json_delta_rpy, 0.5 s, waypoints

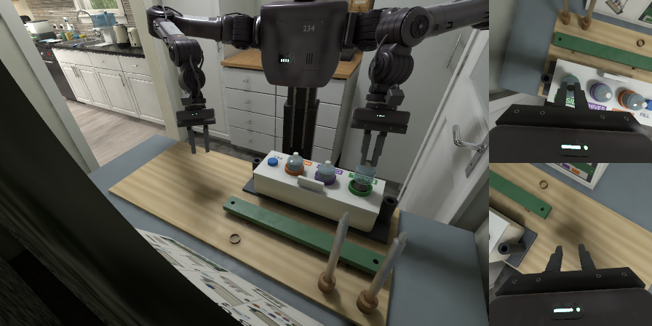R 520 -218 147, 41 19 -89, 42 -91 0, 31. L 521 249 194, 40 -1 -92, -3 -100 0, 13. Base. Camera 1050 148 549, -74 -31 -60, -34 94 -6

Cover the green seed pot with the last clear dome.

{"right": {"position": {"x": -0.1, "y": 0.1, "z": -0.1}, "rotation": {"roll": 0.1, "pitch": 0.0, "yaw": 0.0}}, "left": {"position": {"x": 0.7, "y": -2.3, "z": -13.2}, "rotation": {"roll": 0.2, "pitch": -0.5, "yaw": 0.5}, "grip": 0.11}, "base": {"forward": -0.1, "left": 0.7, "turn_left": 0.0}}
